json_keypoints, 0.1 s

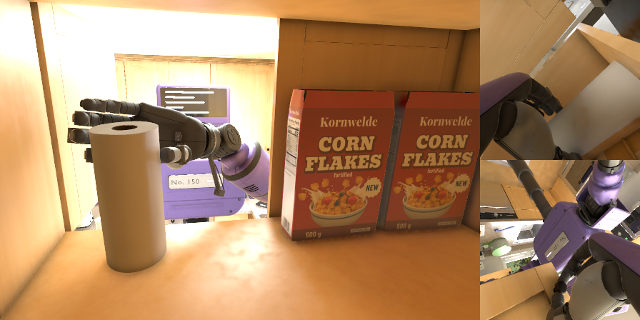R 463 -289 59, 5 100 0, -82 4 -57, 5, tips 29 61 194, 31 106 197, 11 79 110, -17 75 98, -39 74 89. L 982 -138 187, 97 -12 22, 13 99 -5, 105, tips 31 -25 219, 37 -144 221, 7 -168 219, -22 -169 213, -48 -170 185. Camera 1490 -53 310, -94 19 -27, 19 98 2
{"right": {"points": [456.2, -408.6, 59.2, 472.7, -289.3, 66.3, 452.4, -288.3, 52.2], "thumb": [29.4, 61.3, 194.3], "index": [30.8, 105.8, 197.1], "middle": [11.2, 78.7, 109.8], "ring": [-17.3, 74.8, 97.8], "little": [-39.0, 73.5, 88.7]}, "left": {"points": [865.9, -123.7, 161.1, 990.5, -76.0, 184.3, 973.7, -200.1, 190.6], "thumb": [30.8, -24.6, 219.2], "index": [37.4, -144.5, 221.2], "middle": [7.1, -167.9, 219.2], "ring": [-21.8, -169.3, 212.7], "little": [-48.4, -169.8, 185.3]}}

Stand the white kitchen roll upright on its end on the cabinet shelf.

{"right": {"points": [457.7, -408.8, 57.9, 472.3, -289.5, 63.9, 455.9, -288.6, 52.5], "thumb": [31.2, 78.1, 187.7], "index": [34.2, 86.3, 188.2], "middle": [11.3, 78.1, 110.3], "ring": [-17.6, 75.2, 97.4], "little": [-37.7, 72.7, 89.0]}, "left": {"points": [867.0, -123.9, 160.5, 991.1, -80.1, 183.8, 975.3, -196.6, 189.7], "thumb": [28.8, -22.1, 221.7], "index": [36.4, -148.0, 221.7], "middle": [7.1, -177.9, 219.2], "ring": [-21.8, -175.3, 212.7], "little": [-47.4, -175.8, 182.3]}}
